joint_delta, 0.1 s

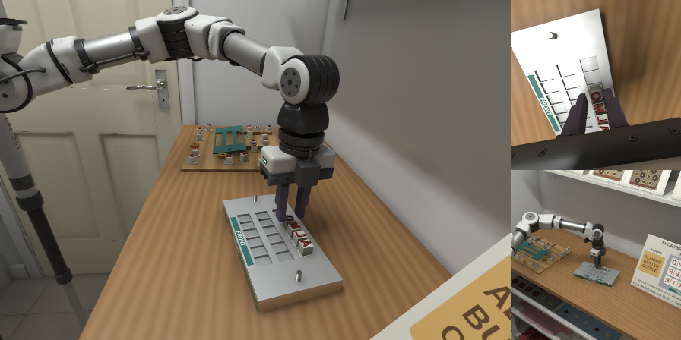R joints -10 108 103 83 71 80 -162, 745 -294 56, 0 0 -100, 100 4 0, 26. Torso joints 628. Base. Camera 571 -639 329, 26 85 -45, 96 -26 5

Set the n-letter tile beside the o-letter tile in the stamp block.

R430527483554487501499500
